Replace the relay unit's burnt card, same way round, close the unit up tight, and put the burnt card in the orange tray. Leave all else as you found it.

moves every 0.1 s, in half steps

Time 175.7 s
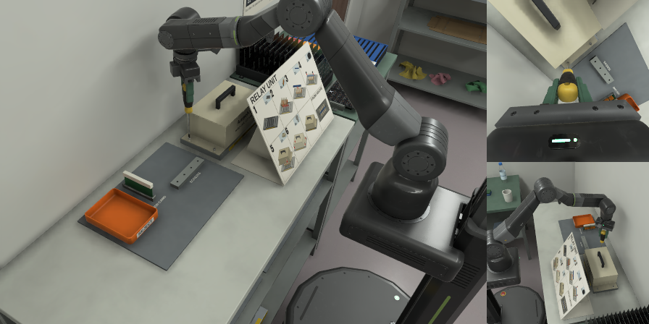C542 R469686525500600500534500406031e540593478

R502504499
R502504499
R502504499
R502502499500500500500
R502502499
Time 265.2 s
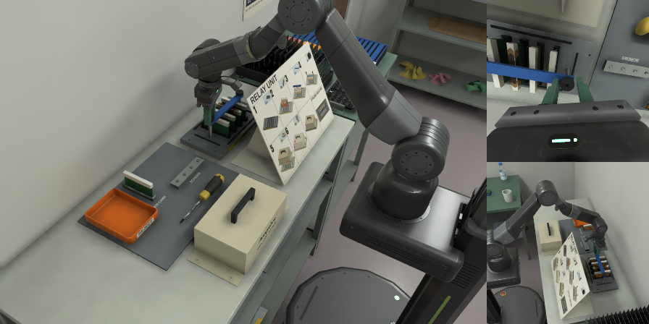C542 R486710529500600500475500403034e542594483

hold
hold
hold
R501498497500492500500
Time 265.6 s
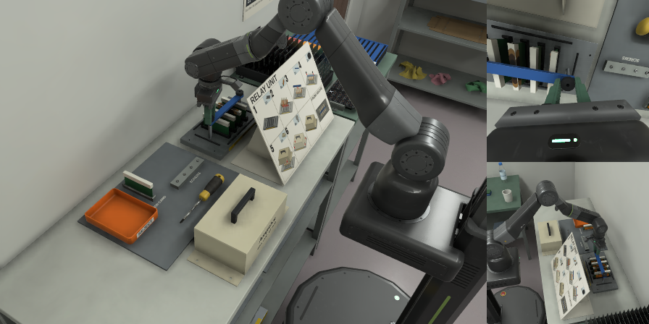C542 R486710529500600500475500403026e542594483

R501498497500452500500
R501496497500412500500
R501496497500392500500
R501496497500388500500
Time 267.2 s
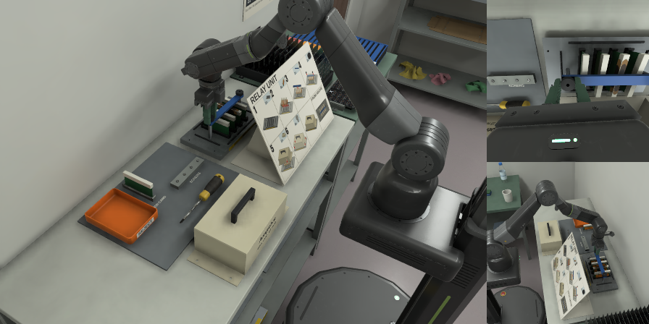C542 R486710529500600500535499594026e542593483

R501494497498388501500
R501494497498390501500
R501494497498390501500
R501494497498388501500
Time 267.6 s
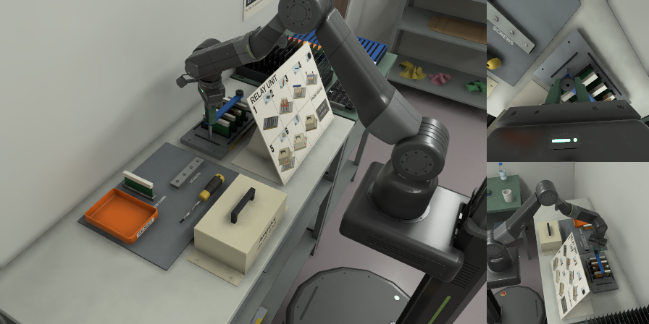C542 R486710529500600501455500589026e542593483

R501494497498388501500
R501494497498388501500
R501494497498388501500
R500494496497388499500
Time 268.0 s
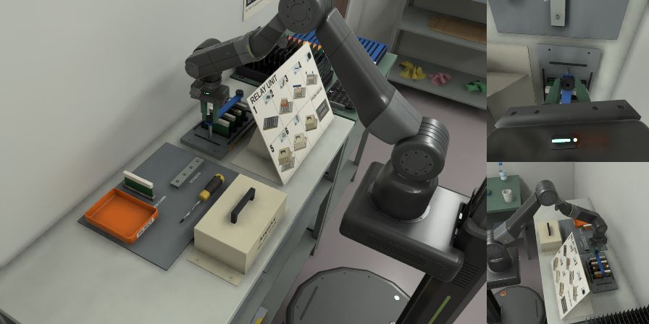C542 R486710529500600500403500526026e542593483

R501494497499388498500
R501494497500388500500
R501494497500388500500
R501494497498396501500
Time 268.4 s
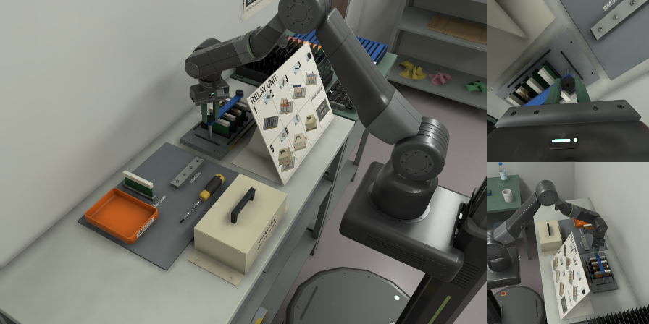C542 R486710529500600500416500446026e542593483

R501494497498434501500
R501494497500476500500
hold
hold
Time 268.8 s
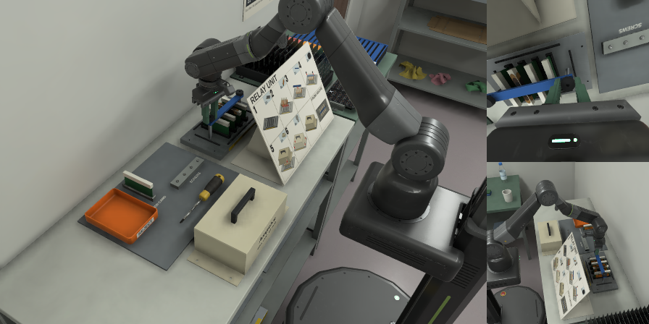C542 R486710529500600500435500424026e542593483

R501496497500500500510
R501498497500508500508
R501498497500548500500
R501498497500590500500
R502500499500608500500
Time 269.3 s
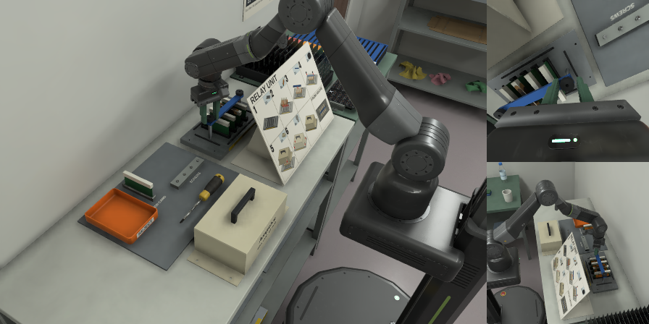C542 R486710529500600500414500449034e542593483

R502500499500612500500
R502500499500612500500
R502498499500612500500
R502498499500612500500
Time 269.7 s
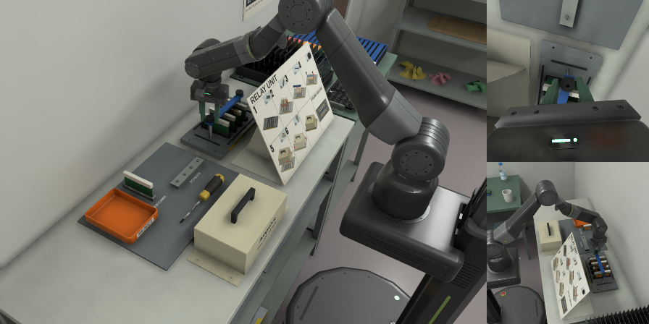C542 R486710529500600500404500529034e542593483

R502498499502612499500
R502498499502612499500
R502498499500612500500
R502498499500612500500
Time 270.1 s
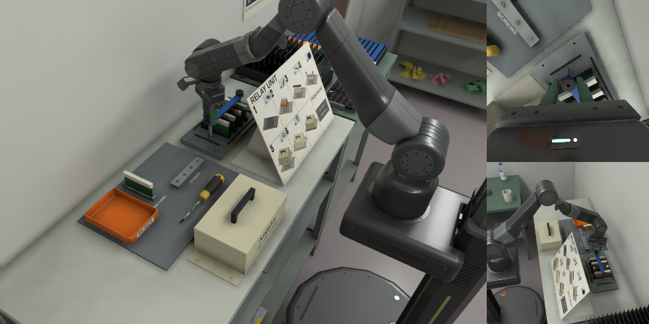C542 R486710529500600501448500586034e542593483

R502498499500612500500
R502498499500612500500
R502498499500612500500
R502498499500612500500
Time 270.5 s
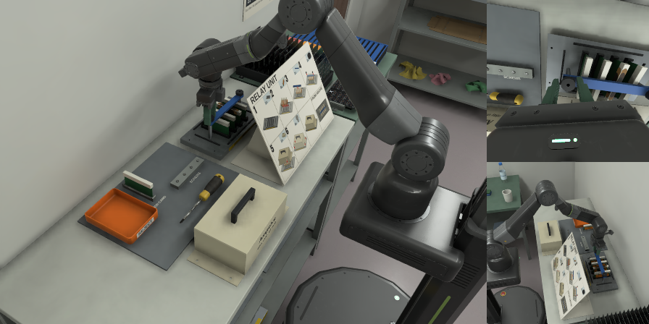C542 R486710529500600500539500592034e542593483

R501500497500612500500
R502498499500610500500
R502498499500610500500
R502498499500612500500
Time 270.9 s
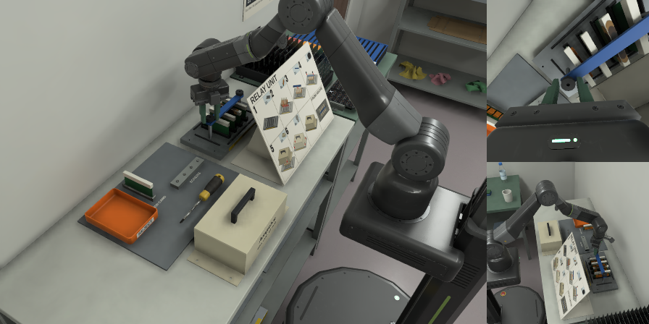C542 R486710529500600500594500534034e542594483

R502498499500612500500
R502498499500612500500
R502498499502612499500
R502498499502612499500
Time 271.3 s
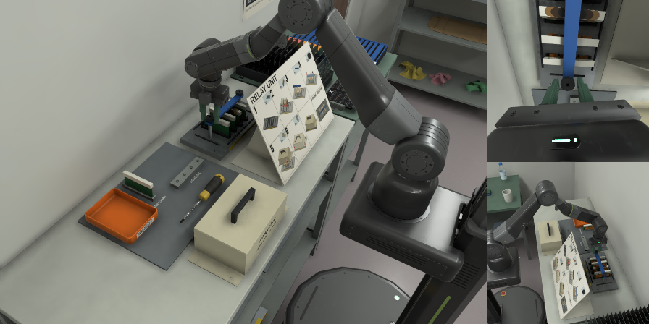C542 R486710529500600500588500453034e542594483

R501500497500612500500
R502500499500612500500
R502498499500612500500
R502498499502612499500
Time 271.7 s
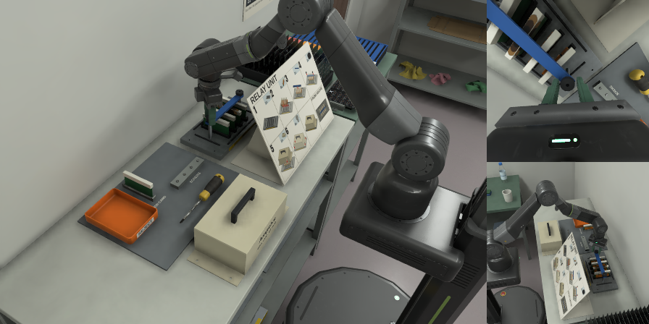C542 R486710529500600500524499403034e542594483

R502498499502604499500
R501498497500564500500
R502498499501524502500
hold
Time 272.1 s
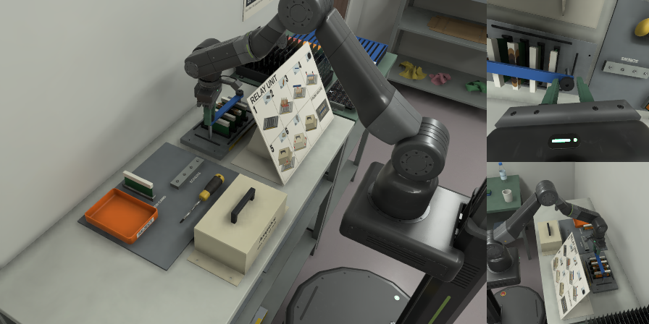C542 R486710529500600500475500403034e542593483

R502498499500500500466
hold
hold
hold
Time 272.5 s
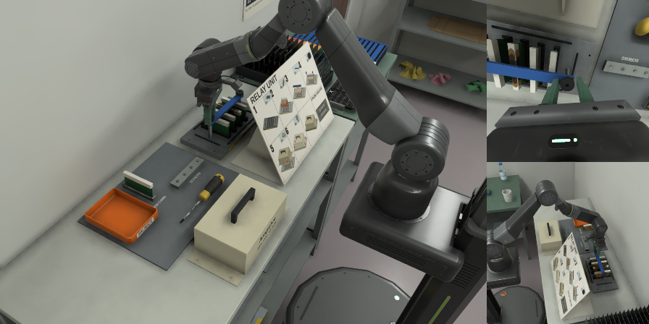C542 R486710529500600500475500403034e542593483

hold
hold
R501498497500492500500
R501498497500454500500
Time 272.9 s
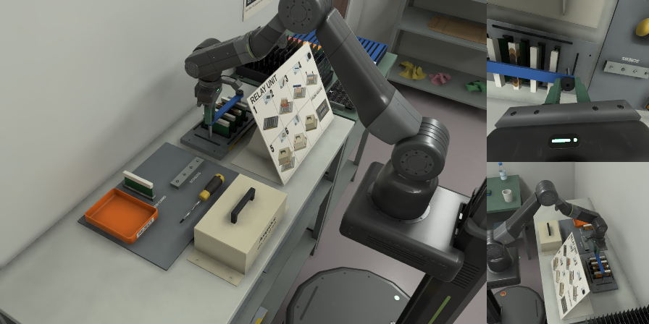C542 R486710529500600500477500403026e542593483

R501498497500412500500
R501498497500392500500
R501496497498388501500
R501496497498388501500
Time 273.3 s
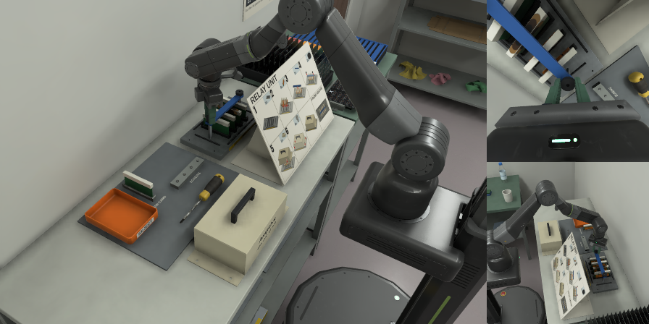C542 R486710529500600500547500412026e542593483

R501496497498388501500
R501496497498388501500
R501496497498388501500
R501496497498388501500
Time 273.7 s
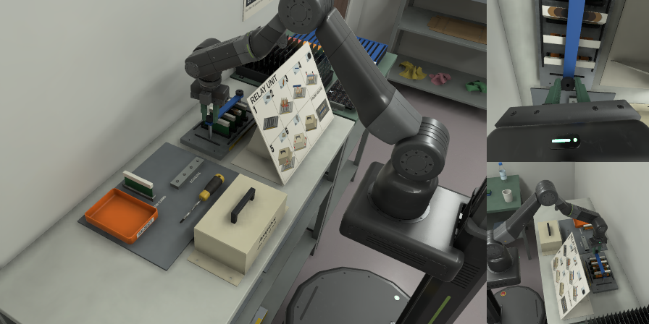C542 R486710529500600500594500466026e542593483

R501496497500388500500
R501496497500388500500
R501496497498388501500
R501496497498388501500
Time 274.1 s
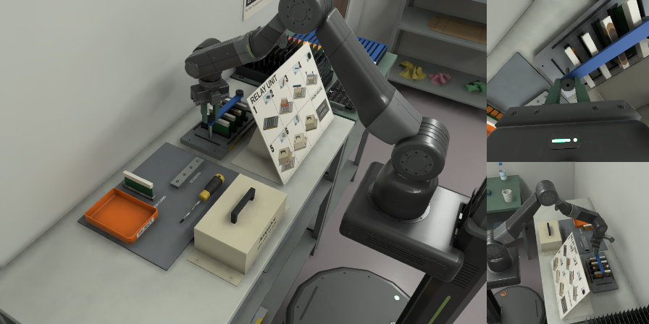C542 R486710529500600500583500556026e542593483

R501496497500388500500
R501496497500388500500
R501496497498388501500
R501496497498388501500
